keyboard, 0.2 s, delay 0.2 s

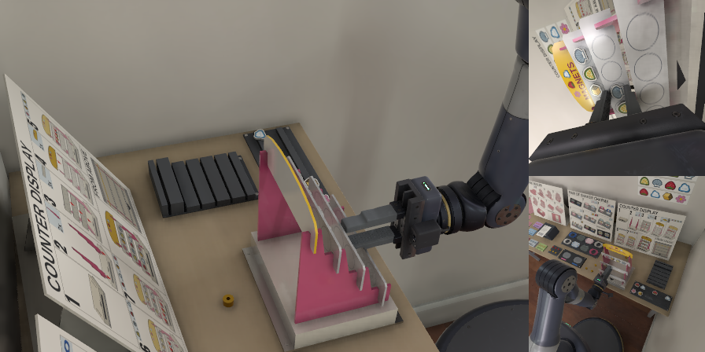R 136 676 679, -95 5 -30, 5 100 1, 26. Base. Camera 788, 2 65 76, 100 -3 0

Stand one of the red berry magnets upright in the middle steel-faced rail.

> d1
